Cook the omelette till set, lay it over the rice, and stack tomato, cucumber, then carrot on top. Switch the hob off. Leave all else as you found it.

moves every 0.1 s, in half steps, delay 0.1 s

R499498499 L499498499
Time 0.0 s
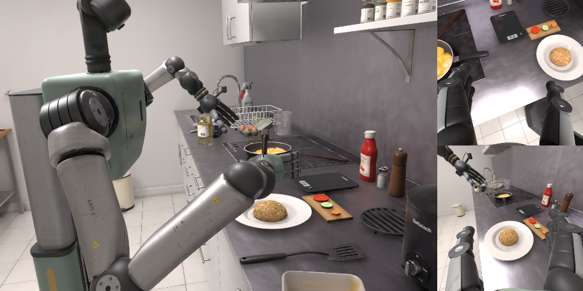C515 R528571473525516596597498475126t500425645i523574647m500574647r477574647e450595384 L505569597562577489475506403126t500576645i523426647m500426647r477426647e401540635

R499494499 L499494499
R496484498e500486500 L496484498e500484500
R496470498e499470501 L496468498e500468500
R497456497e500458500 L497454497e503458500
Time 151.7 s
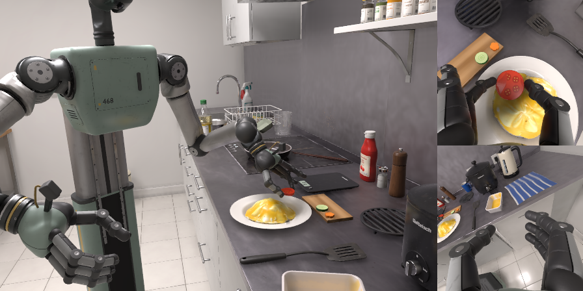C515 R450576381590544499486526405053t500464645i523534647m500535647r477535646e336554438 L547608522551574456431504428048t500534645i523405636m500468647r477405636e475592612

L437504518500500500500
L449506516
L460506513e489482549
L471504511500500500500e499482540
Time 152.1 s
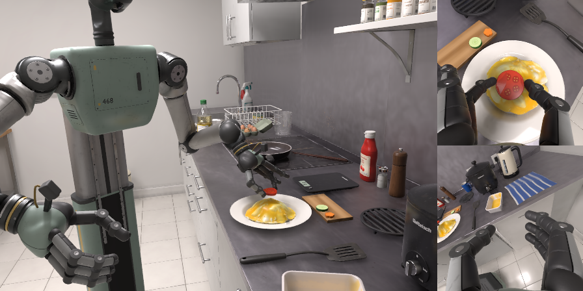C515 R450576381590544499486526405053t500464645i523534647m500535647r477535646e337554437 L533609525550574456430504428048t500534645i523405636m500468647r477405636e464589624

L486500508e501490521
Le501496507
hold
hold
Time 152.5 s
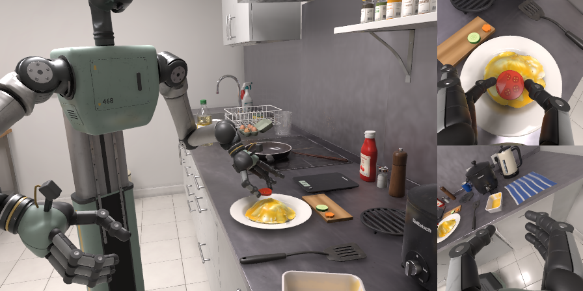C515 R450576381590544499486526405053t500464645i523534647m500535647r477535646e337554437 L531609526550574456430504428048t500534645i523405636m500468647r477405636e464588627

hold
hold
L501500501
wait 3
L506502497
L512506489
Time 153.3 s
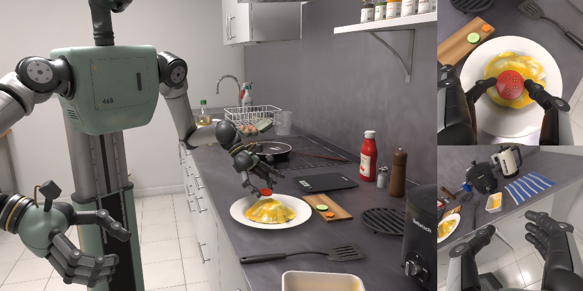C515 R450576381590544499486526405053t500464645i523534647m500535647r477535646e337554437 L532609526550574456430504428048t500534645i523405636m500468647r477405636e465588627

L519510482
L520512481
L515514486
L506514494
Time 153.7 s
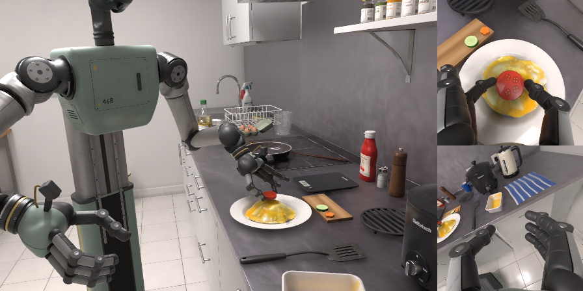C515 R450576381590544498485526405053t500464645i523534647m500535647r477535646e337554437 L536612521550574456431504428048t500534645i523405636m500468647r477405636e469588624

L501512501
L500510506
hold
L500502503
